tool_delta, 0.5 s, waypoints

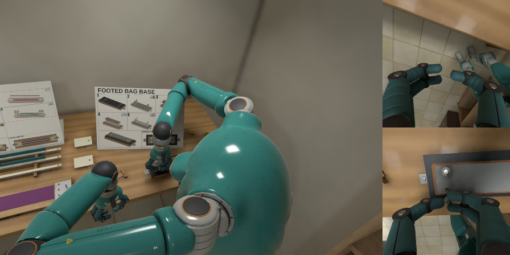R -27 855 660, -1 100 0, 92 1 39, 4, tips 0 -12 129, 12 10 131, -12 9 130. L -174 819 422, 0 100 0, 79 0 62, 14, tips 0 16 129, 12 -15 131, -12 -15 131. Base. Camera 1700, 9 66 74, 99 -14 0

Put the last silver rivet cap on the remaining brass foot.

R509501502500500500498t500501499i500499499m500499500 L500500500500500500501t500500500i500500500m500500500
